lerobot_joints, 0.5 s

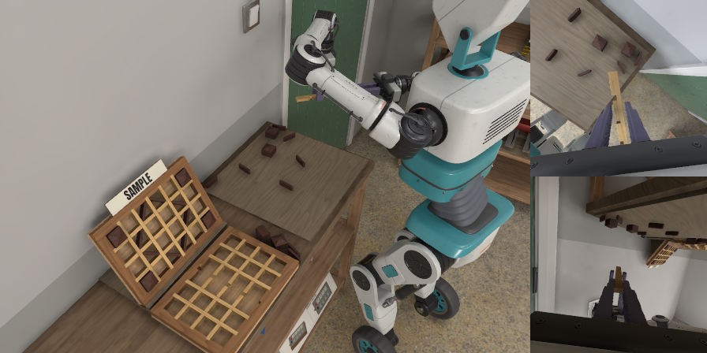R joints 22 49 -45 119 -61 16 -69, 456 -9 195, 42 91 0, -91 42 0, 17. L joints 113 21 -107 82 -68 85 122, 503 92 204, 0 0 -100, 91 -43 0, 27. Torso joints 328. Base. Camera -425 1073 1070, 57 -46 -68, -63 -78 0
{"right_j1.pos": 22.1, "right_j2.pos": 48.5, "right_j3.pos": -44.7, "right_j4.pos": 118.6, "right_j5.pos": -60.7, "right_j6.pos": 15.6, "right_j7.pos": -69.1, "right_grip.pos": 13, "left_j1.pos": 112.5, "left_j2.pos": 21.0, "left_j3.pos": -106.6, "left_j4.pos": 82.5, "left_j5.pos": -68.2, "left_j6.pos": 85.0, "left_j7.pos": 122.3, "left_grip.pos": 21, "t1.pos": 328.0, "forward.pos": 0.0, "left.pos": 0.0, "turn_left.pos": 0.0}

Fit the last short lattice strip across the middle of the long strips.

{"right_j1.pos": 22.1, "right_j2.pos": 48.5, "right_j3.pos": -44.6, "right_j4.pos": 118.5, "right_j5.pos": -60.6, "right_j6.pos": 15.7, "right_j7.pos": -69.2, "right_grip.pos": 0, "left_j1.pos": 112.3, "left_j2.pos": 21.0, "left_j3.pos": -106.7, "left_j4.pos": 82.6, "left_j5.pos": -68.3, "left_j6.pos": 84.8, "left_j7.pos": 122.4, "left_grip.pos": 26, "t1.pos": 328.0, "forward.pos": 0.0, "left.pos": 0.0, "turn_left.pos": 0.0}
